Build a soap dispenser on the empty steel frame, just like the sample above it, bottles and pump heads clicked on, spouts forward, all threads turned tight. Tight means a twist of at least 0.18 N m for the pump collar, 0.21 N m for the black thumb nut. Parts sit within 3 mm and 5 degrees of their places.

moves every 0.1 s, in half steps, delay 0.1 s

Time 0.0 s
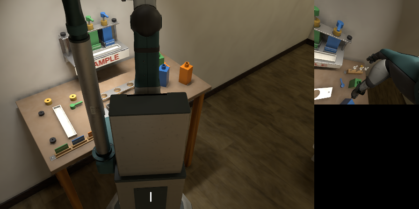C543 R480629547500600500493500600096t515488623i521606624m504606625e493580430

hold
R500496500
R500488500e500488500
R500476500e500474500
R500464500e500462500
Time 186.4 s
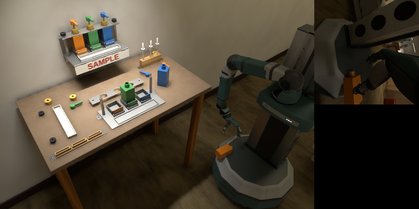C543 R640835536485590459594500465088t515495624i521598625m504598625e622698562

R492486498508478528500
R492486498508476528500
R492486498508476528500
R492486498509476525500
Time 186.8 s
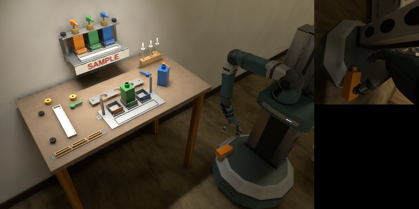C543 R637832536472587460596523481088t515495624i521598625m504598625e621690563

R492486498511476524500
R490488499511474524500
R490488499511474524500
R492486498512472523500
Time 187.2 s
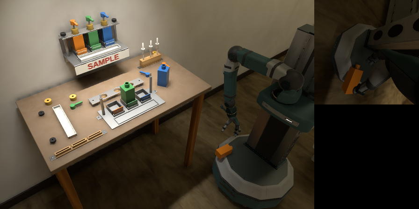C543 R635829536463584460591541502088t515495624i521598625m504598625e620685563

R492486498512472523500
R491486501513472520500
R492488498515472519500
R492488498515472519500
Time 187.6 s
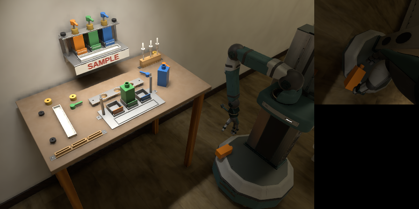C543 R633826536458581459580554525088t515495624i521598625m504598625e620682562

R493488497514472517500
R494490494515472516500
R495490492515470516500
R500492488516470514500
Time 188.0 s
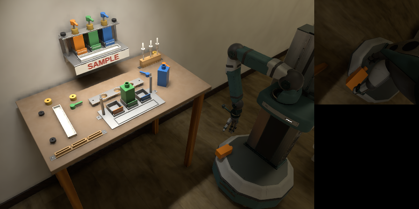C543 R631824535456580459565560547088t515495624i521598625m504598625e619681561

R501494487516470514500
R500494486518470513500
R501494483518470513500
R501494483518470513500
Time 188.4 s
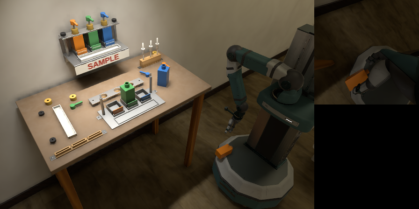C543 R631822532458581458545559567088t515495624i521598625m504598625e617683560

R501494483518470510500
R501494483518470510500
R501494483520470509500
R502494485520470509500
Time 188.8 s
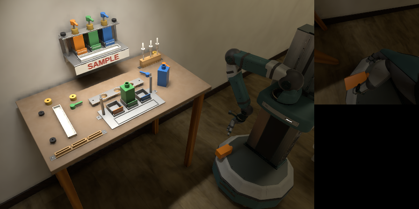C543 R631821529461583460523551583088t515495624i521598625m504598625e616689559

R503494482520470509500
R501494483521470508500
R502494485521470508500
R502494485521472508500
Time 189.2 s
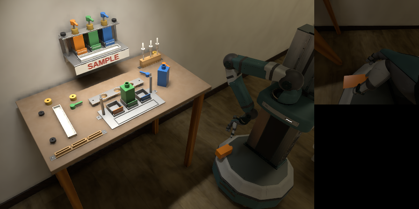C543 R632820526465587464500538592088t515495624i521598625m504598625e614695556

R503494482521472508500
R504496483523472507500
R504496483523472507500
R504494483523472507500
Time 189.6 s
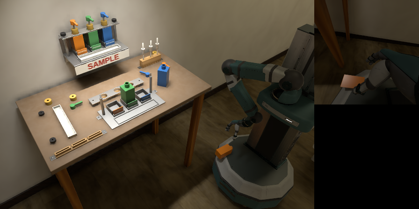C543 R633818523468590472478522595088t515495624i521598625m504598625e613703552

R503494486523474507500
R502496489519480504500
R502498489514484503500
R502498492508490502500
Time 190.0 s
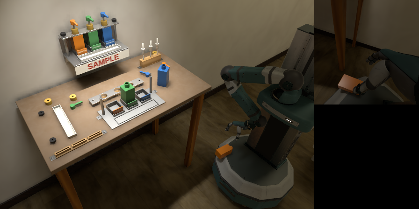C543 R634817520469593481460505591088t515495624i521598625m504598625e612711548

R501498497506494501500
hold
hold
R499502498
